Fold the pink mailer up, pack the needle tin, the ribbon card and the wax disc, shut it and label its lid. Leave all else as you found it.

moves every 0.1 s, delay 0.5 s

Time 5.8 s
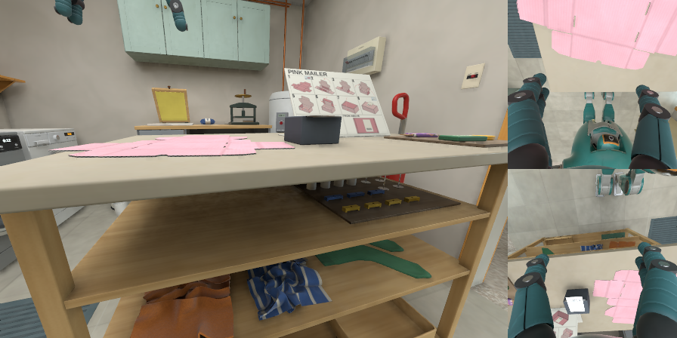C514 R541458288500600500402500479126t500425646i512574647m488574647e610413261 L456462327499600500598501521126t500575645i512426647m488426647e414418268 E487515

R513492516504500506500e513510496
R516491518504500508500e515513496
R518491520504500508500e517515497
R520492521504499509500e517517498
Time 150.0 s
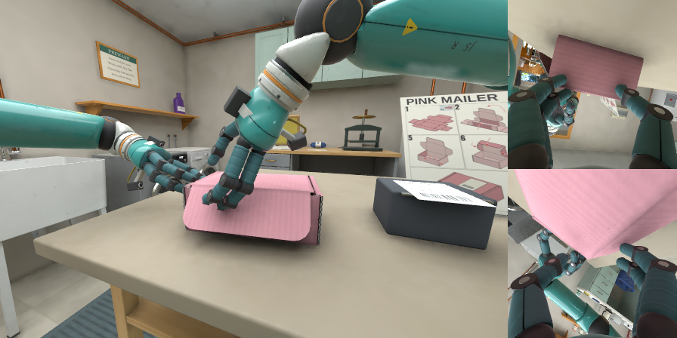C510 R488514318441574532522553418074t500455645i512547647m488544646e597478292 L475523337588541477517519597068t500543645i512455647m488461646e405491279 E496510

R504490517i500499499
R505495519 Lm500503501
R504499514i500497500 Lm500502500
Ri500494500
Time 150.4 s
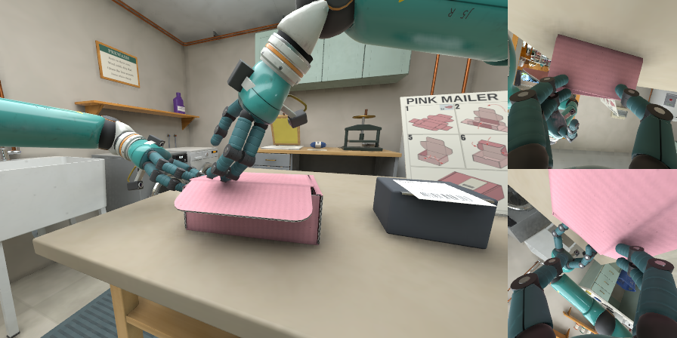C510 R489506322441574533522553418070t500455645i512541647m488544646e597473293 L475523337588541477517519597067t500543645i512458647m488460647e405490279 E496510

Ri500492500 Lm500501500
R503503506i500490500 Lm500500501
R503502505i500489500 Lm500500501
R502499500501498499500i500488500 Lm500499501
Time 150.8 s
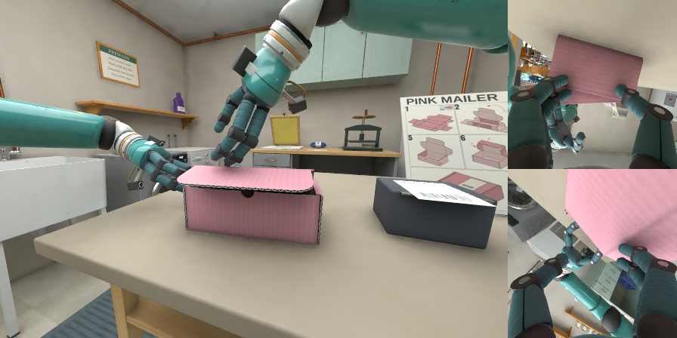C510 R489502327441574532522553418074t500455645i512548646m488544646e596472293 L475523337588541477516519597067t500543645i512458647m488461647e405490279 E496510

R501495494501495499500i500488500 Lt500501501
R500490489500492501500i500490500 Lm500499501
R500489485498489504500
R499497481496486505500i500501500 Lm500499500
R499507481496485506500i500506500 Lt500502500
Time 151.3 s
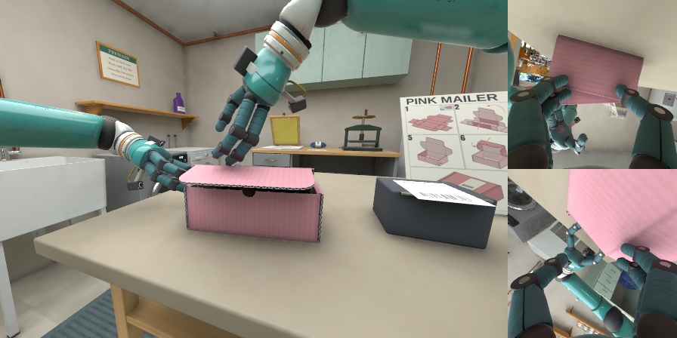C510 R489501327441574532522553418074t500455645i512547646m488544646e597472293 L475523337588541478516519597067t500543645i512458647m488460647e405490279 E496510

R499516487497488505500i500508500e509515495 Lm500498500
R499521493498491504500i500508500 Lt500502500
R499524495498492503500i500507500
R499524496498493503500 Lt500502500m500498501
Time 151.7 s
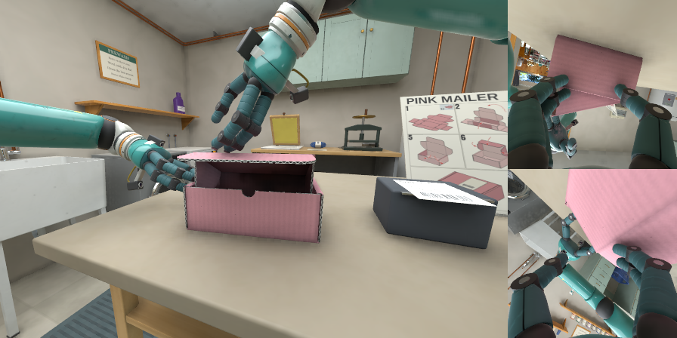C510 R490497321435572522531552420068t500455645i512536646m488544646e599472291 L475523337588541478516519597066t500542646i512458647m488459647e405490278 E496510

R499521499499496502500i500504500
R500518502
R500516504
R500516504
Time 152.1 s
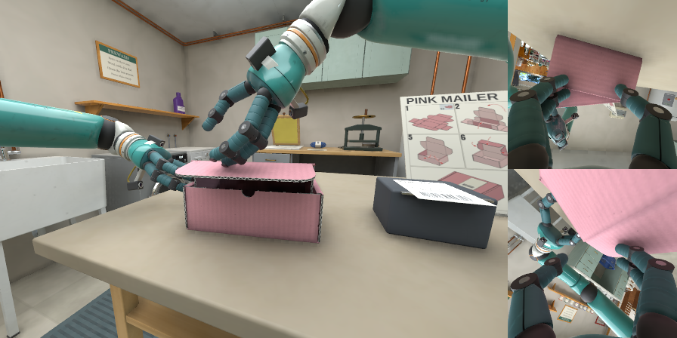C510 R489504315427568507541551424071t500455645i512542646m488544646e602480289 L475523337588541478515519597067t500543646i512458647m488459646e405490278 E496510

R501514506
R501512509i500500501 Lm500497502
R501509508
hold
